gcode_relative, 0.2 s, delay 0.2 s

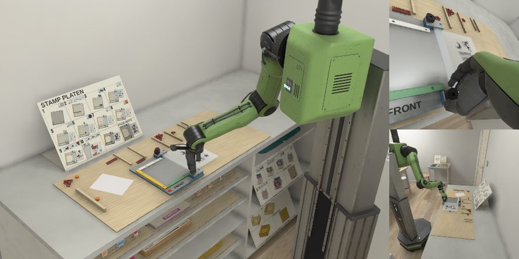R 245 -432 54, -6 9 -99, -29 -95 -7, 26, tips 16 28 124, 24 69 126, 6 69 126, -10 42 57. Base. Camera 803 946 1067, -33 -81 -49, -93 37 2

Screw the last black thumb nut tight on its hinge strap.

G91 G1 X-0.4 Y0.0 Z-0.1 A-0.1 B-4.7 C21.9 S27.8
M100 (ring) 0.0 -0.6 3.5
